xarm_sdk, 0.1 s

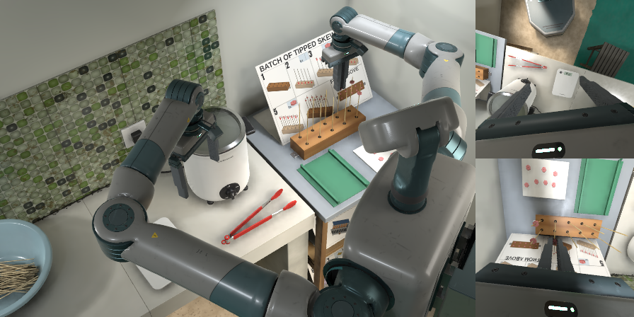R 506 -731 199, 1 0 -100, 48 88 0, 11. L 576 -37 411, 0 0 -100, 0 100 0, 128. Base. Camera -92 690 1518, 41 -54 -74, -85 -53 -8
right.set_servo_cartesian([506.3, -731.0, 199.3, 179.9, 0.3, 151.1])
right.set_gripper_position(75)
left.set_servo_cartesian([576.5, -36.9, 411.2, 179.9, -0.1, -180.0])
left.set_gripper_position(850)
base.move(0.0, 0.0, 0.0)

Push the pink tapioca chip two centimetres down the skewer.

right.set_servo_cartesian([505.9, -730.4, 192.7, 179.8, 0.0, 151.1])
left.set_servo_cartesian([577.1, -37.9, 410.7, 179.9, -0.1, -180.0])
